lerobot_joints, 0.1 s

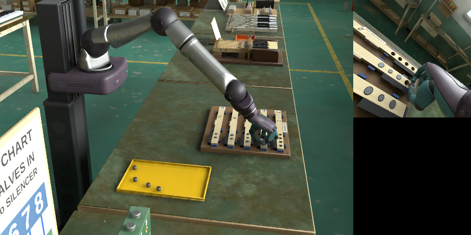R joints 20 70 1 57 34 21 -50, 748 -187 856, 0 0 -100, 100 2 0, 3, tips 18 33 106, 18 57 108, 7 45 63, -10 42 56, -22 42 51. Torso joints 739. Base. Camera 697 -1621 1621, -17 89 -42, 98 18 0
{"j1.pos": 20.2, "j2.pos": 69.8, "j3.pos": 1.3, "j4.pos": 57.1, "j5.pos": 33.5, "j6.pos": 21.3, "j7.pos": -49.6, "grip.pos": 3, "thumb_x.pos": 17.9, "thumb_y.pos": 33.4, "thumb_z.pos": 106.4, "index_x.pos": 18.4, "index_y.pos": 57.4, "index_z.pos": 108.0, "middle_x.pos": 6.6, "middle_y.pos": 44.5, "middle_z.pos": 63.1, "ring_x.pos": -9.7, "ring_y.pos": 42.0, "ring_z.pos": 56.1, "little_x.pos": -21.8, "little_y.pos": 41.6, "little_z.pos": 51.3, "t1.pos": 739.1, "forward.pos": 0.0, "left.pos": 0.0, "turn_left.pos": 0.0}

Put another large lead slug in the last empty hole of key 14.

{"j1.pos": 18.9, "j2.pos": 69.8, "j3.pos": 0.7, "j4.pos": 57.2, "j5.pos": 33.5, "j6.pos": 20.9, "j7.pos": -48.5, "grip.pos": 0, "thumb_x.pos": 18.3, "thumb_y.pos": 38.4, "thumb_z.pos": 103.4, "index_x.pos": 19.4, "index_y.pos": 50.3, "index_z.pos": 104.0, "middle_x.pos": 6.7, "middle_y.pos": 44.6, "middle_z.pos": 63.0, "ring_x.pos": -9.7, "ring_y.pos": 41.8, "ring_z.pos": 56.4, "little_x.pos": -21.5, "little_y.pos": 41.6, "little_z.pos": 51.4, "t1.pos": 739.1, "forward.pos": 0.0, "left.pos": 0.0, "turn_left.pos": 0.0}
